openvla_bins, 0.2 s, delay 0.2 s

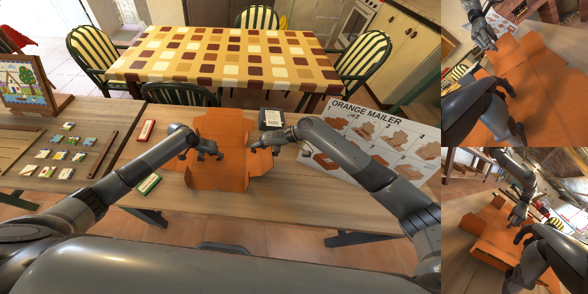R 181 24 704, -16 55 82, -96 -28 -1, 35, tips 17 11 112, 27 81 113, 6 44 75, -13 40 66. L -47 57 771, 3 58 81, -99 13 -5, 35, tips 17 -11 112, 27 -81 113, 6 -44 75, -13 -40 67. Base. Head 6 54. Camera 668, 0 -58 -81

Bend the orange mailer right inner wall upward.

100 121 122 128 128 128 91 128 128 128 128 128 128 128 128 128 128 128 128 128 128 128 128 128 128 94 128 128 128 128 128 128 128 128 128 128 128 128 128 128 128 128 128
